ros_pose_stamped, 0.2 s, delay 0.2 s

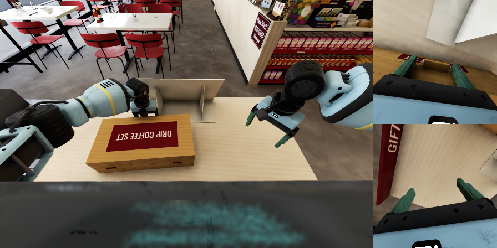R 374 -267 235, 0 0 -100, 78 63 0, 104. L 574 202 69, 3 1 -100, 8 -100 -1, 88. Base. Head 0 52. Camera 104 0 625, 62 0 -78, 0 -100 0
right_pose: {position: {x: 0.3744, y: -0.2674, z: 0.2352}, orientation: {x: -0.430, y: -0.903, z: 0.000, w: 0.000}}
right_gripper: {position: 0.1044}
left_pose: {position: {x: 0.5736, y: 0.2024, z: 0.0692}, orientation: {x: -0.999, y: -0.041, z: -0.015, w: 0.005}}
left_gripper: {position: 0.0880}
base: {forward: 0.0000, left: 0.0000, turn_left: 0.000}
head: {pan: -0.002, tilt: 0.899}

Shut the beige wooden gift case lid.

right_pose: {position: {x: 0.3742, y: -0.2679, z: 0.2350}, orientation: {x: -0.430, y: -0.903, z: 0.000, w: 0.000}}
left_pose: {position: {x: 0.5737, y: 0.2015, z: 0.0778}, orientation: {x: -0.999, y: -0.041, z: -0.015, w: 0.006}}
left_gripper: {position: 0.0879}
base: {forward: 0.0000, left: -0.0001, turn_left: 0.000}
head: {pan: -0.004, tilt: 0.899}
